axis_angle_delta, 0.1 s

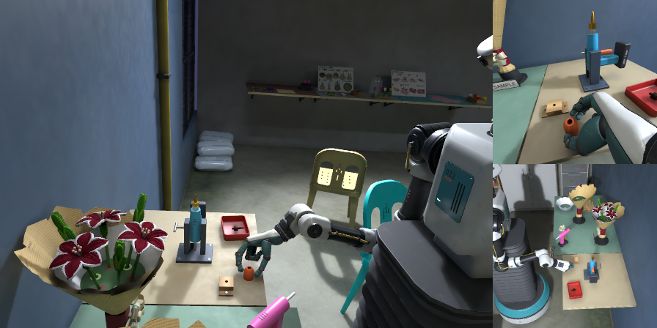R 468 -191 24, 33 59 -74, 87 -48 0, 35, tips 15 22 124, 24 72 125, 6 73 125, -10 40 66, -21 39 59. Base. Camera 602 582 697, -12 -91 -39, -99 10 7

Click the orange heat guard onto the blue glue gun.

position: 0.1 0.1 -0.1; rotation: -0.09 -0.82 -0.57 0.1; gripper: 3.5; thumb: 0.0 -0.2 0.0; index: 0.0 0.0 0.0; middle: 0.0 -0.1 0.0; ring: 0.0 0.0 0.1; little: 0.0 0.0 0.1
base: 0.0 0.0 0.0
